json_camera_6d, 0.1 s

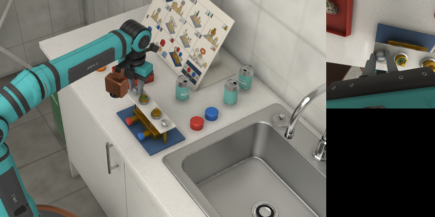R -92 -69 1805, -1 71 71, 84 40 -38, 25. Camera 1335, 2 -71 -71
{"arm": {"position": [-0.092, -0.069, 1.805], "rotation": [0.550, -0.585, 0.596, 0.835, 0.396, -0.382], "gripper": 0.025}}

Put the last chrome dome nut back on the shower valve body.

{"arm": {"position": [-0.091, -0.069, 1.805], "rotation": [0.551, -0.584, 0.596, 0.835, 0.397, -0.382], "gripper": 0.035}}
